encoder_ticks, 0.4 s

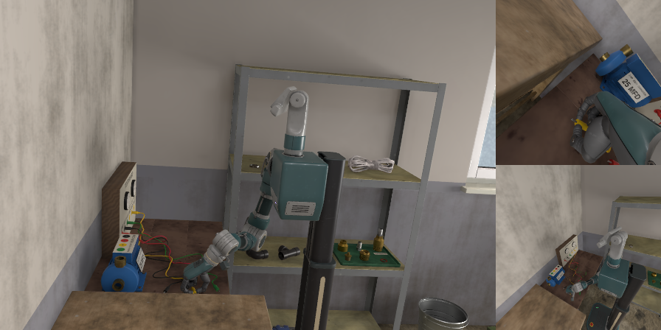R joints 12 4 -60 108 -19 -93 49, 381 110 12, -1 -10 -99, 99 12 -2, 1, tips 18 35 105, 20 57 108, 6 45 62, -10 42 56, -22 42 51. Torso joints 746. Base. Camera 414 1512 851, -13 -96 -24, -99 11 8
2189,2093,1363,3279,1833,991,2600,1,18,35,105,20,57,108,6,45,62,-10,42,56,-22,42,51,746,0,0,2048

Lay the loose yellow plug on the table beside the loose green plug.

2186,2137,1282,3334,1886,1049,2519,0,20,45,101,21,45,101,6,45,62,-11,43,56,-21,41,52,746,0,0,2048
